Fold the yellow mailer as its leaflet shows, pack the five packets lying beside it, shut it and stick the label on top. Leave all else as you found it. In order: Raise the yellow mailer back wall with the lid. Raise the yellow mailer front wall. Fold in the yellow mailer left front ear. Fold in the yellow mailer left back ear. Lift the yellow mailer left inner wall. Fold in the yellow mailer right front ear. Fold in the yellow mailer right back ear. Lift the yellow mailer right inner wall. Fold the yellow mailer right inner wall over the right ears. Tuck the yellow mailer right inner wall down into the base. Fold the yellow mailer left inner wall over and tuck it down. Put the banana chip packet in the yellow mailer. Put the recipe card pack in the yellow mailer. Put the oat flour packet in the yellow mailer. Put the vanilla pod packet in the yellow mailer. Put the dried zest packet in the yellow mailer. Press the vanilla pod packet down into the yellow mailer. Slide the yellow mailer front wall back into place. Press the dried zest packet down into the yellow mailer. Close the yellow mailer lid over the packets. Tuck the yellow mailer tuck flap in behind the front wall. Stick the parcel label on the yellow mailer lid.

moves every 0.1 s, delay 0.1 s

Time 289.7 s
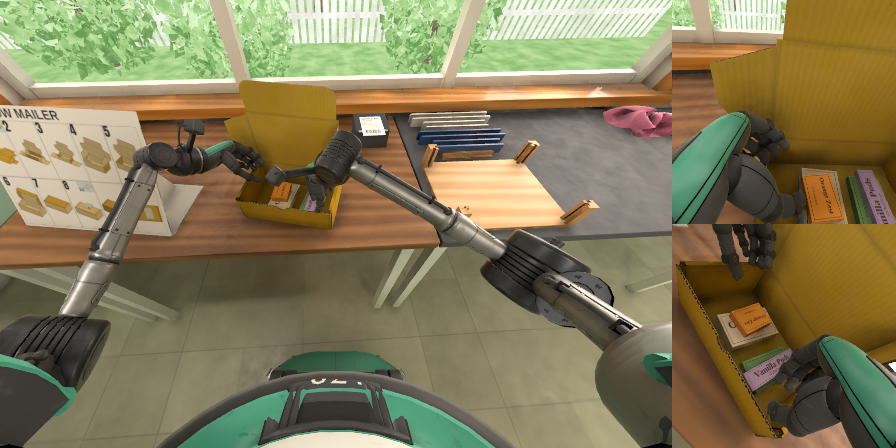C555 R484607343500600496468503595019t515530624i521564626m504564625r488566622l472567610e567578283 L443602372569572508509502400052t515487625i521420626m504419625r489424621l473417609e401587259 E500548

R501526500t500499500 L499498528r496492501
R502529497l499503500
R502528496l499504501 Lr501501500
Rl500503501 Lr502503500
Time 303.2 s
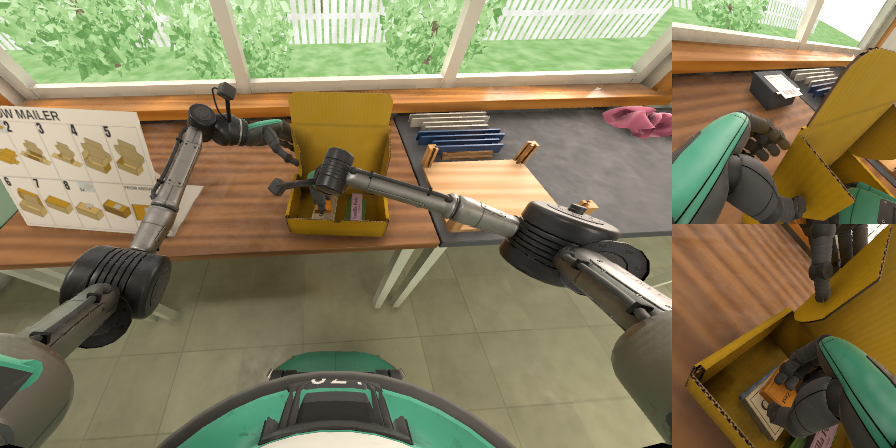C555 R485614347499600499474501596022t515528625i521564625m504566625r487566622l472569609e571568290 L475591373578555471468496405057t514491624i521420626m504420625r488419621l473417609e419580283 E500548

L505502503497486493500t504496500
Ri501514502 L501501502499494497500t503495500
Lt502495500
Rm500501501 Lt501495500
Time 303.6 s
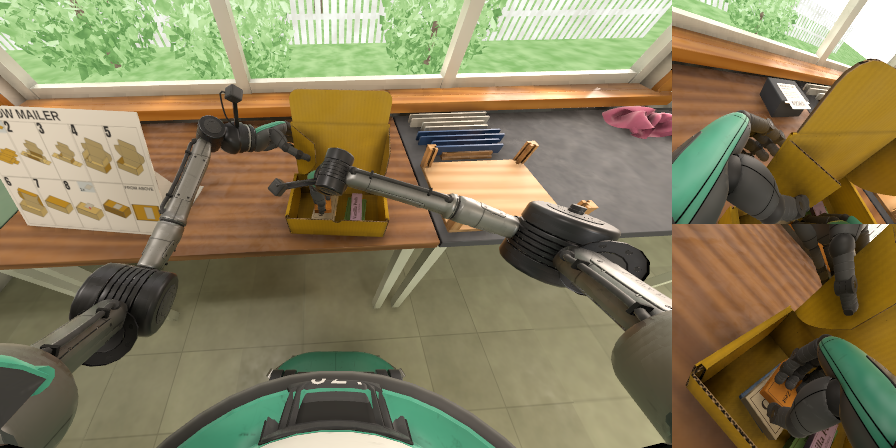C555 R485614347499600499474501596023t515528625i521565625m504567625r487566622l472569609e571568290 L479590374587546483485493401056t517491625i521420626m504420625r488419621l473417609e420585278 E500548

Lt500495500
Lt499499500i500504500m500504500r500504500l500505500
Rm500500501 Lt498501500i500505500m500505500r500505500l500506500
Li500505500m500505500l500506500
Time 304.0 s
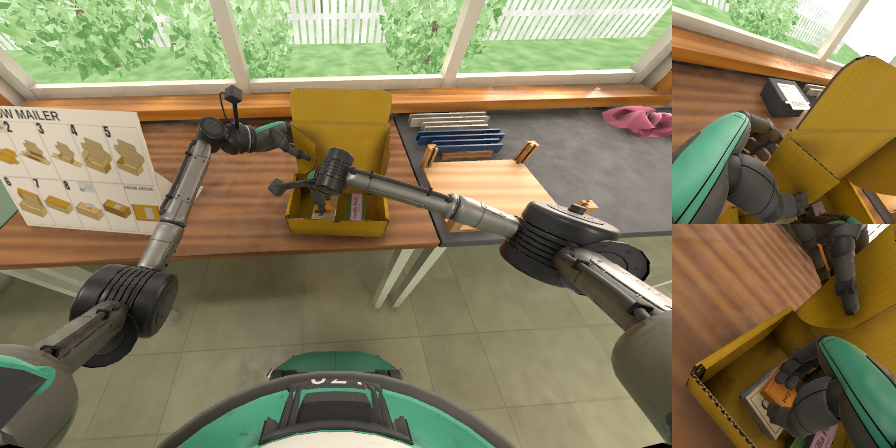C555 R485614347499600499474501596023t515528624i521565625m504567625r487566622l472569609e571568290 L479590374587546484485493401052t517488625i521420626m504420625r488420621l473418609e420585277 E500548

Ri501514502 Li500506500m500505500r500505500l499506500
Li500506500m500505500r500505500l499506500
Li500506500m500505500l500506500
Rm500500501 Li500506500m500505500r500504500l500506500
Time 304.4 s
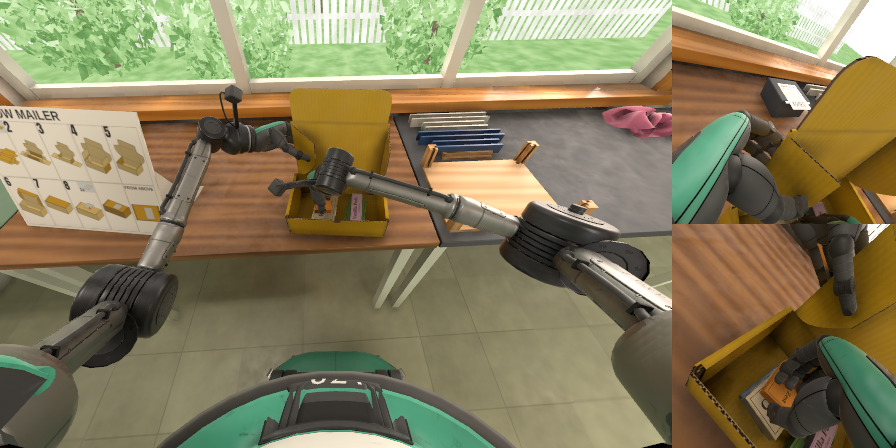C555 R485614347499600499474501596023t515528624i521565625m504567625r487566622l472569609e571568290 L479590374587546484485493401048t516490625i521428626m504427625r488427621l472426609e420585277 E500548

Ri500514502 Li500506500m500505500r500504500l500505500
Rm500500501 Li500506500m500505500r500504500l500505500
Li500507500m500505500r500504500l500505500
Li500507500m500505500r500504500l500505500
